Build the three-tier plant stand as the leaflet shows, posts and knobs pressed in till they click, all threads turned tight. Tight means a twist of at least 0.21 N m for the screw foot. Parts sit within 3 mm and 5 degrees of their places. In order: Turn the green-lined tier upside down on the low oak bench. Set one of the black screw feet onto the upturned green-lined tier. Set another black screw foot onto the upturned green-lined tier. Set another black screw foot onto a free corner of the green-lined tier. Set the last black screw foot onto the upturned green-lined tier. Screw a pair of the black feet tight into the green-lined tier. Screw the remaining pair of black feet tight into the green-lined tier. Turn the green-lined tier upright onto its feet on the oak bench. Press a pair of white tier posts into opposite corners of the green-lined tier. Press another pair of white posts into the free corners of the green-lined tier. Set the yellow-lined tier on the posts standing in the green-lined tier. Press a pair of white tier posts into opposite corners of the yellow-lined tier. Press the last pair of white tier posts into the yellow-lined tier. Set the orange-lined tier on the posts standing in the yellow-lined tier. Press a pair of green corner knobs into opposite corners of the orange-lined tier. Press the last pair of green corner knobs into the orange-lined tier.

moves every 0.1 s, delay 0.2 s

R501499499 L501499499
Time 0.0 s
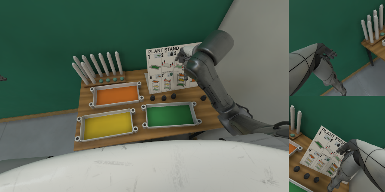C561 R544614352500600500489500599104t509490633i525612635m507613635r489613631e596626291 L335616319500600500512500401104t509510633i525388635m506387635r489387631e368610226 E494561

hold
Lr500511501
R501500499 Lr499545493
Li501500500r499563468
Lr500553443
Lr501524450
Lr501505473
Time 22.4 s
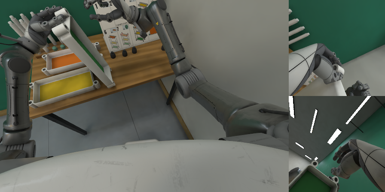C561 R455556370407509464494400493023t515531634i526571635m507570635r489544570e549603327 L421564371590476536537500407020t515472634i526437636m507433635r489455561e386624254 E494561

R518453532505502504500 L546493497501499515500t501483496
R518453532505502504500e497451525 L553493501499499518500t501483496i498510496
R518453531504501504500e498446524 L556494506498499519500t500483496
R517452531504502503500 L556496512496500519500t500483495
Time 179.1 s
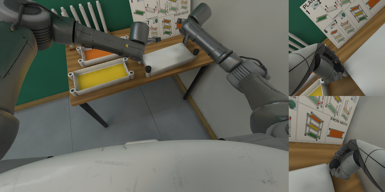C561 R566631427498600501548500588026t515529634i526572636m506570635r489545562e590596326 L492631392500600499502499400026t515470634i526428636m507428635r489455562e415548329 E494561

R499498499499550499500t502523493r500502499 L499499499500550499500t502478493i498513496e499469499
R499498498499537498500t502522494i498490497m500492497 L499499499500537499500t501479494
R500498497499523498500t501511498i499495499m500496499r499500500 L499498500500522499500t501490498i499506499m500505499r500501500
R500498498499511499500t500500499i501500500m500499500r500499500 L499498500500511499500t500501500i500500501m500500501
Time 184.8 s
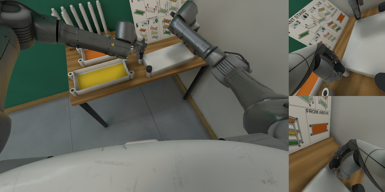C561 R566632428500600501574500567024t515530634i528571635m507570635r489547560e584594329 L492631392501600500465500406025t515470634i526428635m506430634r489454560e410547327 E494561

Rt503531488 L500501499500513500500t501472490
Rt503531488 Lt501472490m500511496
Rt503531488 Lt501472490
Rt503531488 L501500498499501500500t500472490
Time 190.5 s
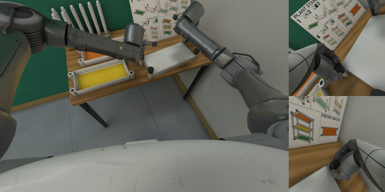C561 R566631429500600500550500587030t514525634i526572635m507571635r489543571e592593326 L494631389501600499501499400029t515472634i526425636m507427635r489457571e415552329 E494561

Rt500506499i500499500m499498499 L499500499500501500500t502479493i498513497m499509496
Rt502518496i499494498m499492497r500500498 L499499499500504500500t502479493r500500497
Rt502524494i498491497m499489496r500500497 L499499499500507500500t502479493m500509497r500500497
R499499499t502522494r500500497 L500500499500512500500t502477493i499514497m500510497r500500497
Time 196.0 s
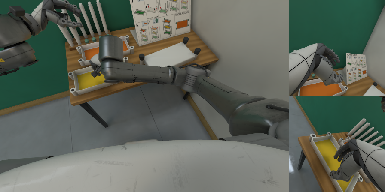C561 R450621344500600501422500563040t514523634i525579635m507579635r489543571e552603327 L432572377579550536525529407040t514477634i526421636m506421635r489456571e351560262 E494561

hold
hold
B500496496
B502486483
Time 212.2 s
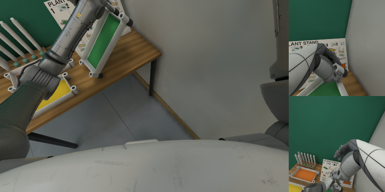C561 R461481399455588482444488582044t514521634i526580635m507581635r489544571e539492330 L458584421547580538556506418020t515470634i526436636m507432635r489453560e411590315 E494561

R501501499501501499500 L520547513488501515500t501484495
R501500498 L518548511488500515500t501484495e535487514
L514547508489500514500t501484495
L510542506490500512500t501484495
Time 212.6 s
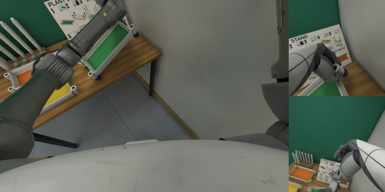C562 R462480400457589483444488582044t514521634i526580635m507581635r489544571e537491328 L466604427528593523555504417020t515470634i526436636m507431635r489453560e424585322 E494561

L507536503492500510500t501484496
L505531502493500508500t501484496
L503528501494500507500t501484496
L503526500494501507500t501484495
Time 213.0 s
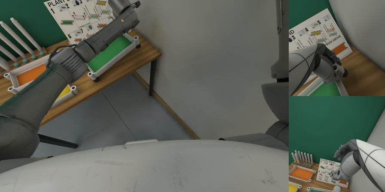C562 R462480400457589484444488582044t514521634i526580635m507581635r489544571e538491329 L469620429511599510555502416020t515470634i526436636m507431635r489453560e436583324 E494561

L502522499495501506500t501484495
L502518499496500505500t501484495
L501510499t501484495
Lt501484495
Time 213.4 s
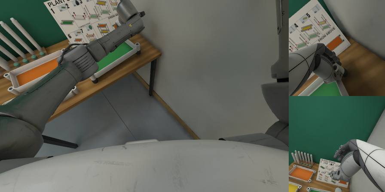C562 R462480400457589484444488582044t514521634i526580635m507581635r489544571e537491329 L469631429502600501554499416020t515470634i526435636m507431635r489453560e446581325 E494561

Lt501484495
Lt501484496
Lt501484496
L499499498500500501500t501484496
Lt501492498i499504499m500503499
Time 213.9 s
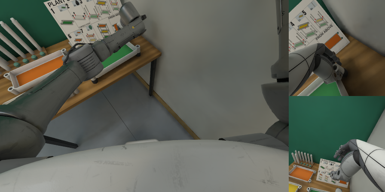C562 R462480400457589484444488582044t514521634i526580635m507581635r489544571e538491329 L470633430501600500555500416020t515470634i526435636m507431635r489453560e447581325 E494561

L500498497500501500500t500500499i500501500m500501500
Lt500501500i500499500m500499500
hold
L500498499500499500500t500501500i500499500m500499500
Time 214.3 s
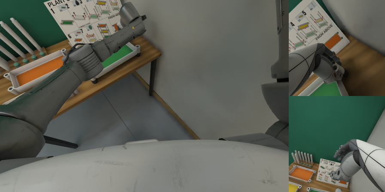C562 R462480400457589484444488582044t514521634i526580635m507581635r489544571e538491329 L470633429500600500554500416023t515471634i527434636m507431635r489453560e447581325 E494561

Li500499500m500499500
L500493498t499504500i500495500m500495500
L499483497t499508500i499489500m500492500r500502505
L499473495500501500500t499507500i499488499m500492500r500503507
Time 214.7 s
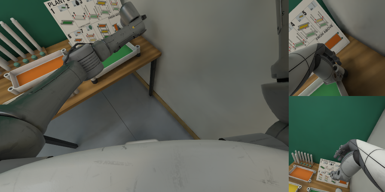C562 R462480400457589484444488582044t514521634i526580635m507581635r489544571e537491329 L470632430500600500555500416027t515473634i527432636m507428635r489453560e447581325 E494561

L497468490500502500500t499503500r500503507e480495503
R501500497 L494469478500504500500r500501506e466504499
L490472464500507500500t500499500i500499500e453515491
L487475452499510500500e448521485
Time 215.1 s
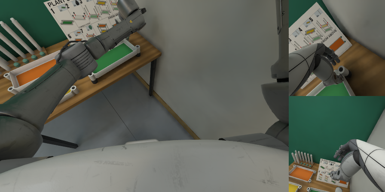C562 R462480400457589484444488582044t514521634i526580635m507581635r489544571e537491329 L469621426500600501552500415043t514479634i526421635m507420635r489457568e437580326 E494561

L486476447499511500500r500500501e450520482
L486477448499511500500e457516482
L488479452498510500500e464511484
L490483461498509500500
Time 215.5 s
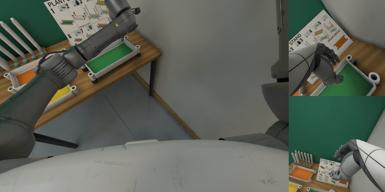C561 R462480400457589484444488582044t514521634i526580635m507581635r489544571e538491329 L464611406500600502540502408042t514479634i526420635m507420635r489456571e417589318 E494561

L493487471498506500500
L495492482498504500500
hold
L500499497
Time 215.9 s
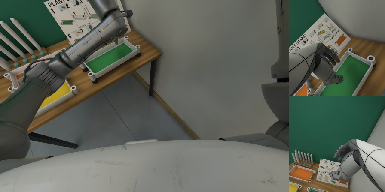C561 R462480400457589484444488582044t514521634i526580635m507581635r489544571e538491329 L460606394501600501531501405042t514479634i526420635m507420635r489456571e408591314 E494561

L501499499
hold
hold
hold
L500500499
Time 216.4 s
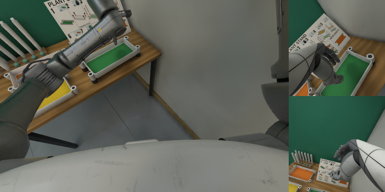C561 R462480400457589484444488582044t514521634i526580635m507581635r489544571e538491329 L460606393500600500530500405042t514479634i526420635m507420635r489456571e408591314 E494561

hold
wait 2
R501498497e497497499 L500497499
R501494497e497493499 L500493499e500493500
R501487497e496487499 L501486499e501487500
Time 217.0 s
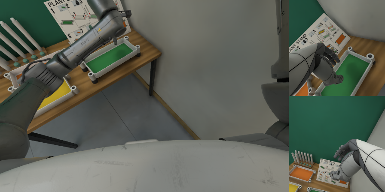C561 R462480400457589484444488582044t514521634i526580635m507581635r489544571e538491329 L460606393500600500530499405042t514479634i526420635m507420635r489456571e408591314 E494561

R502481498e495482499 L501480499e501481500
R501476498e491475496 L501475499e501477501
R501472497e481468489 L500471499e501475502
R501475497e486473492 L500474499e501477502
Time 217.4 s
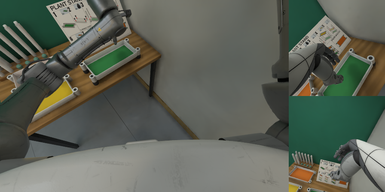C561 R462479400457589484444488582044t514521634i526580635m507581635r489544571e537492328 L460605393500600500530500405042t514479634i526420635m507420635r489456571e408592314 E494561

R501478496e492478496 L500477499e501479501
R502482498e498482501 L501480500e501480500
R502480498e496480499 L501478500e501479500
R502480497e500481502 L501479499e501480500
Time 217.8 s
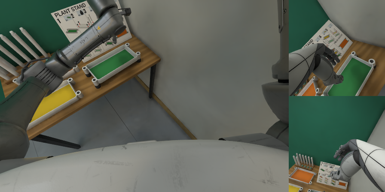C561 R462478400457589484444488582044t514521634i526580635m507581635r489544571e534488326 L460604393501600500530499405042t514479634i526420635m507420635r489456571e408590314 E494561

R501479496e498480501 L501478498e501479500
R502479497e497480500 L501478498e501479500
R502479497e497480500 L500478499e501478500
R502479497e496478499 L500477499e501478500
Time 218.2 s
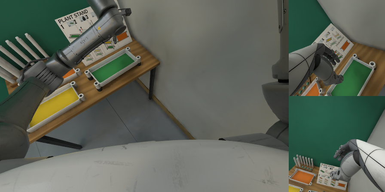C561 R462478400457589484444488582044t514521634i526580635m507581635r489544571e534488326 L460604393500600500530500405042t514479634i526420635m507420635r489456571e408591314 E494561

R502479497e495478498 L501477499e501478501
R501479496e496480500 L501478499e501478501
R501480496e499481501 L501479499e501479500
R502481497e503483504 L500480499e501479500
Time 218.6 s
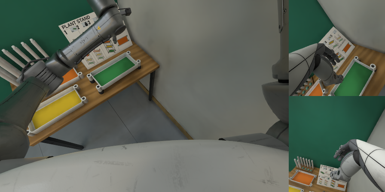C561 R462478400457589484444488582044t514521634i526580635m507581635r489544571e534488325 L460604393500600500530500405042t514479634i526420635m507420635r489456571e408591314 E494561

R502485497e511489510 L501483499e501481499
R502491497e509495509 L501490499e500487499
hold
hold
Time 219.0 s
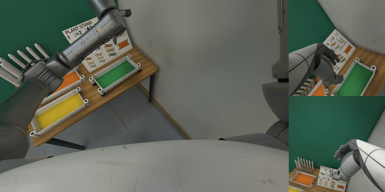C561 R462480400457589484444488582044t514521634i526580635m507581635r489544571e538491329 L460606393500600500530500405042t514479634i526420635m507420635r489456571e408591314 E494561

hold
hold
hold
B501502501
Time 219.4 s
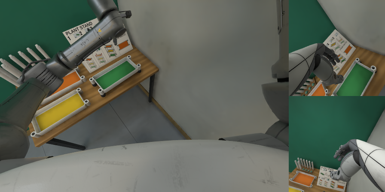C561 R462480400457589484444488582044t514521634i526580635m507581635r489544571e538491328 L460606393500600500530499405042t514479634i526420635m507420635r489456571e408591313 E494561

B503508504
B507518510
B512530516
B516540521
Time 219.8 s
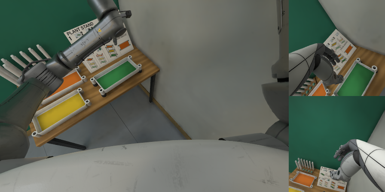C561 R462479400457589484444488582044t514521634i526580635m507581635r489544571e536491329 L460606393500600500530500405042t514479634i526420635m507420635r489456571e406591314 E494561

B519549525
B521555529
R501499496 B523561533
B524564535
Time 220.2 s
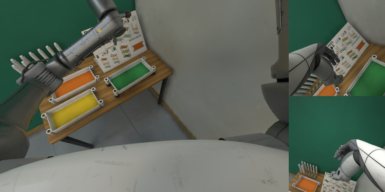C562 R461480400457589484444488582044t514521634i526580635m507581635r489544571e537491328 L460606393500600500530499405042t514479634i526420635m507420635r489456571e407591313 E494561

B525567536
B525566535
B525564534
B523560532
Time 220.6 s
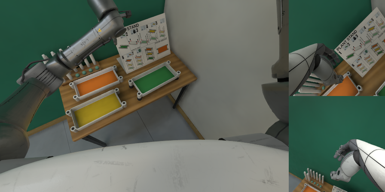C562 R462480400457589484444488582044t514521634i526580635m507581635r489544571e538491328 L460606393501600500530499405042t514479634i526420635m507420635r489456571e408591313 E494561

B521555529
B518547525
B515538521
L503498499 B511528516
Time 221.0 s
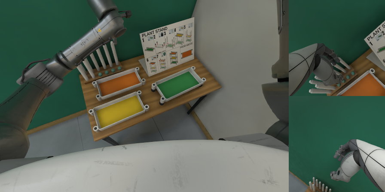C562 R462480400458589484444488582044t514521634i526580635m507581635r489544571e539491328 L461606393501600500530499405042t514478634i526420635m507420635r489456571e409591313 E494561

B507518510
hold
hold
hold
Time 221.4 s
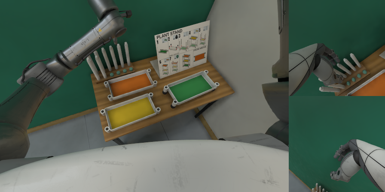C562 R462480400458589484444488582044t514521634i526580635m507581635r489544571e540491328 L461606393501600500530499405042t514479634i526420635m507420635r489456571e409591313 E494561

hold
hold
hold
hold
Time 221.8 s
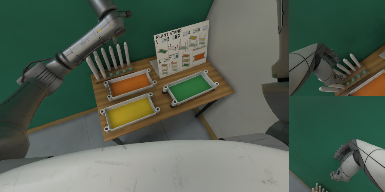C561 R462480400457589484444488582044t514521634i526580635m507581635r489544571e538491329 L460606393500600500530500405042t514479634i526420635m507420635r489456571e407591313 E494561

hold
R503501497 L500499498i500499500
R501511497502498499500t501504500i500496500m500496500 L493505496501502501500t500497500i500503500m500504500
R498523498505496498500t501505500i500495500m500495500 L484511493502504501500t501496500i500504500m500505500
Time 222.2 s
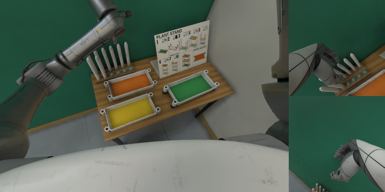C561 R462480400457589484444488582044t514521634i526580635m507581635r489544571e538491329 L460606393500600500530500405042t514479634i526420635m507420635r489456571e407591313 E494561

R496537498507494498500i500495500m500495500 L474520489503507501500t501496500m500505500
R495546498509492497500t501504500i500495500m500495500 L467524487504510501500t501496500i500504500m500505500
R495553498510490497500i500496500m500496500 L460525488503514502500i500504500
R495556498511489496500t501503500m500497500e522541516 L458522492501516501500t500497500i500504500
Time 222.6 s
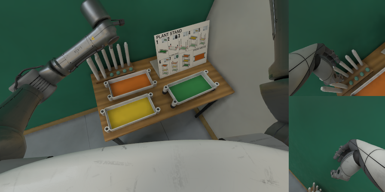C561 R460493400461592489437482576033t514526634i526575635m507575635r489544571e549503337 L450613389499600504521504402033t515474634i526425635m507426635r489456571e397596304 E494561

R495558498511490496500t500501500m500499500 L460517497499518501500t499500500i500499500
R495558498511490496500t501509498i499495499m500496498r500500499 L464514501497518500500t500494499i500502500m500503499r500500499
R495557499511489497500t500501500i500499500m500499500r500500501 L469512503497517500500t500499500i500501500m501500500r500500501e475485487
R495557499511489496500t500505499i499497499m500497499r499500500 L475512503497514500500t500497500m500501500r500500501
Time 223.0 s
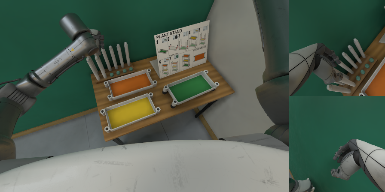C561 R458517400468595500426475562026t515529634i526571635m507571635r489544571e558520343 L434621388498600503497503400028t515472634i526427635m507429635r489456571e382596293 E494561

R495558499511489496500t500511498i499495499m500495499r500500497 L485514502498509500500t500492498i499504499m500504499r500500498
R496558499511489496500t500498501i500502501m500501501r500500501 L495515500t500501500i500499500m500499500r501500500
R498558501510489495500i501504501r500500501e505534502 L500510499i500499501r500500501
R498558502510488495500r500500502e502531502
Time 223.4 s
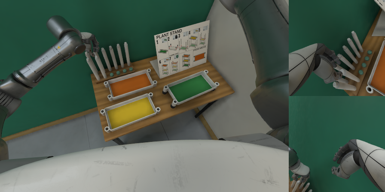C561 R456541401472596510416471546013t517538633i525567635m507567634r489544569e562536346 L427627389499600500482500402018t516466633i525430635m507432634r489456570e377593289 E494561

R499557504510487495500m500502500e499530501 Lt500502501
R499557505509487494500e497529499
R501557506508487493500e494526499
R501557507508486493500e492524498
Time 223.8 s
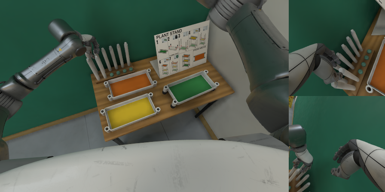C561 R454565403477595519407472526026t515530634i526572635m507571635r489544571e563548346 L427629389499600500483500401026t515471634i525428636m507429635r489456572e377594289 E494561

R502558508508485493500
R503556509508485493500
R504557509508485492500
R505555510508484491500
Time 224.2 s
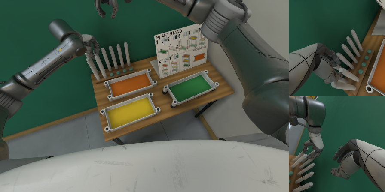C561 R455590407482595526402480503026t515530634i526572635m507572635r489544571e560558345 L427629389499600500483500401026t515471634i525428636m507429635r489456572e377594289 E494561

R505555510507484491500
R504554510507485492500
R504551509507487493500
R503545507506489494500 L501499499
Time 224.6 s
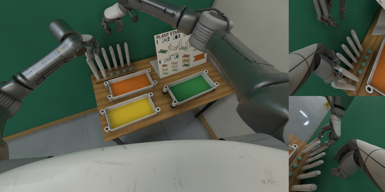C561 R456613412486594532402493480026t515530634i526572635m507572635r489544571e551566343 L427629389498600500483500401026t515471634i525428636m507429635r489456572e377594289 E494561

R503534503503493496500
R502523500502497498500
R502510498
hold
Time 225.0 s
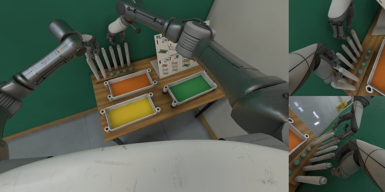C561 R457628415488593535405500469026t515530634i526572635m507572635r489544571e542571341 L427629389499600500483500401026t515471634i525428636m507429635r489456572e378594289 E494561

R501498498
hold
hold
hold
